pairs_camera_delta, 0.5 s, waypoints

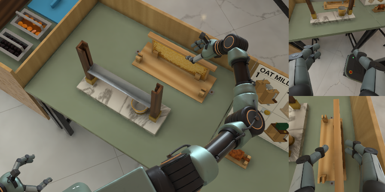R 204 -187 1384, -55 0 84, 53 -77 35, 42, tips 0 -31 146, 12 29 147, -12 29 146. L -377 265 1159, 54 -27 80, 70 67 -25, 86, tips 0 52 145, 12 -51 147, -12 -50 147. Base. Camera 1365, 0 -40 -92

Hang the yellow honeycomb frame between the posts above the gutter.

R: position x=-26 y=-1 z=+45 rotation rx=+0.9 ry=+0.5 rz=+0.1 grip=-1 thumb thumb_x=+0 thumb_y=+0 thumb_z=+0 index index_x=+0 index_y=+0 index_z=+0 middle middle_x=+0 middle_y=+0 middle_z=+1 | L: position x=-1 y=+0 z=+0 rotation rx=+0.0 ry=+0.1 rz=+0.0 grip=+1 thumb thumb_x=+0 thumb_y=+0 thumb_z=+0 index index_x=+0 index_y=+0 index_z=+0 middle middle_x=+0 middle_y=+0 middle_z=+0 | base forward=+0 left=+0 turn_left=+0.0
